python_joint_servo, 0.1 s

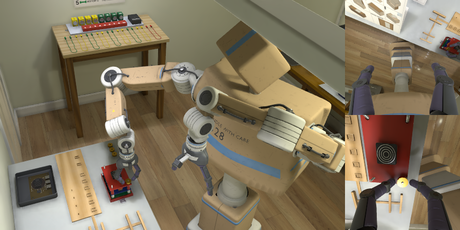R joints 63 64 -97 118 -66 -25 -19, 249 -371 916, 0 1 -100, -93 38 0, 31, tips 0 -24 146, 0 23 147. L joints 129 -12 -95 91 -75 38 -74, 284 -21 1233, 0 0 -100, 0 -100 0, 126, tips 0 75 146, 0 -74 147. Torso joints 661. Base. Camera 915 409 2095, -60 -50 -62, -67 74 5
right.servo_j([1.097, 1.125, -1.694, 2.052, -1.147, -0.431, -0.340])
right.gripper.move(0.031)
right.move_thumb(0.000, -0.024, 0.146)
right.move_index(0.000, 0.023, 0.147)
left.servo_j([2.253, -0.208, -1.661, 1.580, -1.309, 0.661, -1.295])
left.gripper.move(0.126)
left.move_thumb(0.000, 0.075, 0.146)
left.move_index(0.000, -0.074, 0.147)
torso.move(0.661)
base.move(0.000, 0.000, 0.000)

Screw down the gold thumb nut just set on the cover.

right.servo_j([1.108, 1.116, -1.709, 2.050, -1.149, -0.434, -0.810])
right.move_index(0.000, 0.024, 0.147)
